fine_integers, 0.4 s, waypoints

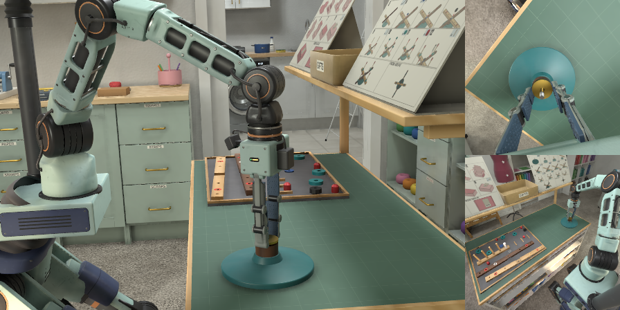R 467 -336 823, 0 0 -100, 53 85 0, 41. Base. Camera 336 -1324 1204, 7 97 -22, 100 -8 -4
46669,-33595,82271,8660,30196,17,4103,0,0,0

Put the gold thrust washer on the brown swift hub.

46691,-33617,82284,8665,30194,35,5824,2,-14,-2
